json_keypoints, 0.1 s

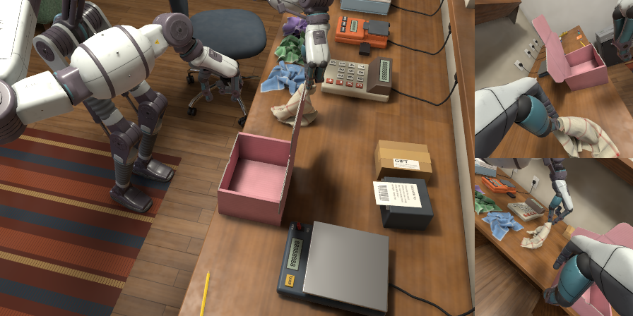R 563 -175 930, 0 -1 -100, 92 38 0, 31, tips 21 22 153, 22 93 155, 9 55 93. L 769 2 919, 0 0 -100, -56 83 0, 0, tips 21 -47 153, 25 -66 155, 9 -56 79. Base. Camera 1004 -1024 1743, -28 60 -75, 91 42 0
{"right": {"points": [562.5, -173.9, 1049.5, 539.1, -184.6, 929.5, 586.4, -165.1, 929.5], "thumb": [21.3, 22.4, 153.2], "index": [21.8, 93.5, 154.9], "middle": [8.8, 54.6, 92.6]}, "left": {"points": [768.8, 2.4, 1039.3, 763.0, 10.5, 919.3, 774.2, -6.0, 919.3], "thumb": [21.0, -47.0, 153.3], "index": [24.7, -65.9, 155.4], "middle": [8.5, -56.0, 78.8]}, "base": [0.0, 0.0, 0.000]}

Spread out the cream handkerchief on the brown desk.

{"right": {"points": [562.5, -174.1, 1049.5, 539.1, -184.7, 929.6, 586.3, -165.2, 929.5], "thumb": [21.0, 21.9, 152.8], "index": [21.7, 93.5, 155.2], "middle": [8.8, 54.6, 92.7]}, "left": {"points": [785.9, -10.6, 1020.3, 780.4, -2.2, 900.3, 790.9, -19.4, 900.3], "thumb": [22.1, -59.8, 149.2], "index": [26.6, -51.8, 150.6], "middle": [8.5, -56.1, 78.8]}, "base": [0.0, -0.1, 0.000]}
